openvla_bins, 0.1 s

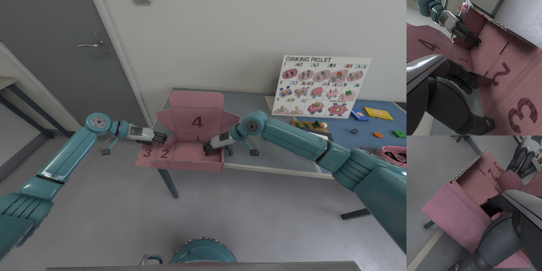R 69 79 597, 3 58 82, -100 -4 7, 90, tips 15 -5 124, 21 100 125, 5 98 125. L -211 31 612, 21 35 91, -98 13 18, 54, tips 15 -12 124, 21 -81 125, 4 -81 125. Base. Camera 1284, 0 -65 -76

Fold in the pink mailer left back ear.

128 128 128 128 128 128 246 128 128 128 128 128 128 128 128 128 139 131 124 128 125 126 145 128 128 128 129 127 128 128 128 128 128 128 128
